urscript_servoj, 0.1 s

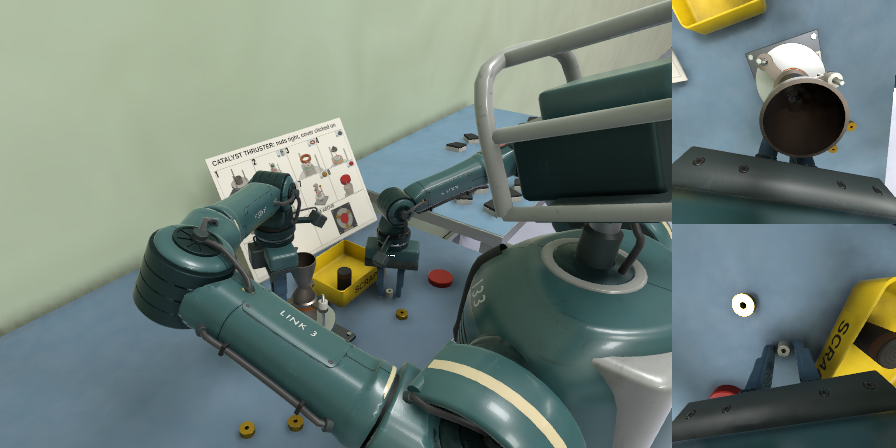R joints 98 53 -111 112 -91 75 -61, 417 -226 15, 0 0 -100, 87 50 0, 28. L joints 111 15 -110 85 -68 79 -56, 485 37 127, 0 0 -100, -87 49 0, 14. Torso joints 357. Base. Camera -29 497 672, 55 -67 -50, -77 -64 0
servoj([1.7063, 0.9220, -1.9334, 1.9627, -1.5878, 1.3013, -1.0675]) # right
rq_move(190) # right
servoj([1.9393, 0.2675, -1.9158, 1.4771, -1.1936, 1.3789, -0.9706]) # left
rq_move(222) # left
set_torso([0.357])
set_base([0.000, 0.000, 0.0000])

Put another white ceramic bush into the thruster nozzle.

rq_move(234) # right
rq_move(190) # left
set_base([0.000, 0.000, 0.0002])
